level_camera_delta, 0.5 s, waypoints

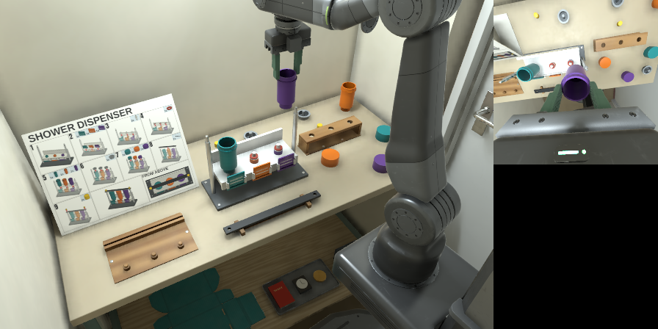R 91 549 979, 1 100 0, 92 -1 39, 50. Base. Camera 907, -2 67 74, 100 3 0

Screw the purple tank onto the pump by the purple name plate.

R482609486500483500490 B500500500
